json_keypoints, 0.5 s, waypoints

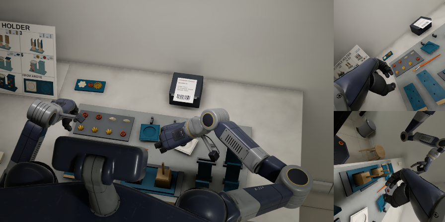R 452 -65 188, 34 23 -91, -51 86 3, 22, tips 15 28 124, 24 65 125, 6 66 125, -10 40 66, -22 39 59. L 460 272 225, 0 -1 -100, -100 0 0, 22, tips 15 -28 125, 23 -65 125, 6 -65 125, -10 -40 67, -21 -39 60. Base. Camera -419 -242 1621, 57 12 -81, 18 -98 -2
{"right": {"points": [410.6, -93.5, 297.2, 462.5, -83.5, 187.4, 441.2, -47.2, 188.7], "thumb": [14.8, 28.2, 123.9], "index": [23.8, 65.0, 125.3], "middle": [5.9, 65.6, 125.3], "ring": [-10.2, 40.0, 65.7], "little": [-21.7, 38.8, 59.4]}, "left": {"points": [460.5, 272.9, 345.3, 439.0, 271.8, 225.4, 480.9, 272.0, 225.2], "thumb": [14.8, -28.3, 124.6], "index": [23.4, -65.2, 125.1], "middle": [5.8, -65.1, 125.3], "ring": [-9.9, -40.0, 66.5], "little": [-21.4, -39.1, 60.0]}, "base": [0.0, 0.0, 0.000]}

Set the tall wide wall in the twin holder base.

{"right": {"points": [419.0, -123.6, 305.1, 466.5, -145.4, 195.1, 469.4, -103.3, 196.0], "thumb": [14.9, 28.0, 124.0], "index": [23.7, 65.0, 125.3], "middle": [5.9, 65.7, 125.3], "ring": [-10.3, 40.0, 65.8], "little": [-21.4, 38.8, 59.4]}, "left": {"points": [460.5, 273.0, 345.3, 439.1, 272.0, 225.4, 481.0, 272.2, 225.2], "thumb": [14.6, -28.0, 124.6], "middle": [5.8, -65.2, 125.4], "ring": [-9.9, -40.1, 66.6], "little": [-21.2, -39.1, 60.1]}, "base": [-0.2, -0.1, 0.000]}
